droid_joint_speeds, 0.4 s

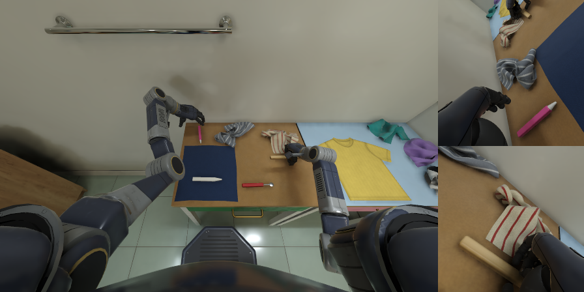R joints 75 26 -66 84 32 -59 -13, 504 -362 778, 0 0 -100, 100 2 0, 17, tips 17 24 106, 17 70 108, 6 44 74, -10 40 66, -22 39 59. L joints -8 54 31 49 14 -89 -99, 648 145 883, 25 4 -97, -14 99 0, 96, tips 15 12 123, 21 -106 124, 4 -106 125, -13 -107 122, -28 -104 102. Torso joints 596. Base. Head 0 54. Camera 107 -1 1447, 58 0 -82, 0 -100 0

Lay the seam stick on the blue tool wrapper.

[0.00, 0.00, 0.00, 0.00, 0.00, 0.00, 0.00, 0.90, 0.003, 0.011, 0.000, 0.002, -0.017, 0.000, 0.000, 0.000, 0.000, 0.000, 0.000, 0.000, 0.000, 0.000, 0.000, 0.00, 0.00, 0.00, 0.00, 0.00, 0.00, 0.00, 0.00, 0.000, 0.000, 0.000, 0.000, 0.000, 0.000, 0.000, 0.000, 0.000, 0.000, 0.000, 0.000, 0.000, 0.000, 0.000, 0.000, 0.000, 0.000, 0.000, 0.00, 0.00]
